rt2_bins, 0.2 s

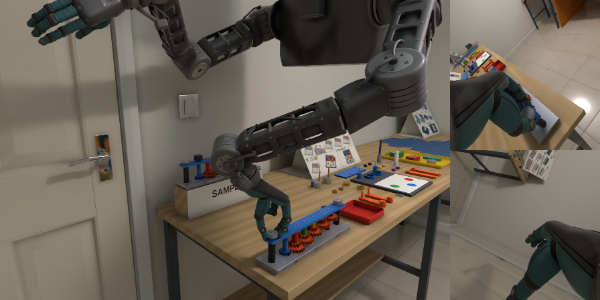R 745 -135 535, 53 -72 -44, 75 64 -15, 96, tips 15 -12 123, 21 106 124, 4 106 125, -13 107 122. L 412 131 91, 0 -2 -100, 95 -32 0, 20, tips 16 -28 124, 23 -64 125, 6 -63 125, -10 -41 58. Base. Camera 923 579 451, -62 -75 -23, -77 64 -2

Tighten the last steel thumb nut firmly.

0 128 128 128 128 128 128 0 128 128 128 128 128 128 128 128 128 128 128 128 128 128 128 128 128 61 240 127 132 129 129 126 129 128 126 129 128 127 127 128 128 128
